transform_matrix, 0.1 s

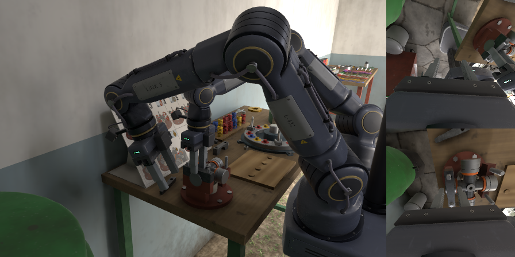R 421 182 972, 0 0 -100, 1 -100 0, 32. L 391 353 1024, -31 -25 -92, 26 -95 17, 54. Base. Camera -25 840 1375, 54 -77 -34, -82 -58 1
right matrix: 1.000 0.010 0.000 0.421 0.010 -1.000 0.003 0.182 0.000 -0.003 -1.000 0.972; gripper: 0.032
left matrix: 0.914 0.261 -0.311 0.391 0.185 -0.950 -0.253 0.353 -0.361 0.174 -0.916 1.024; gripper: 0.054
base: 0.000 0.000 0.000

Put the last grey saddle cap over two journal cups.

right matrix: 1.000 -0.016 -0.001 0.422 -0.016 -1.000 0.002 0.177 -0.001 -0.001 -1.000 0.992
left matrix: 0.914 0.261 -0.311 0.391 0.185 -0.950 -0.252 0.353 -0.361 0.173 -0.916 1.024
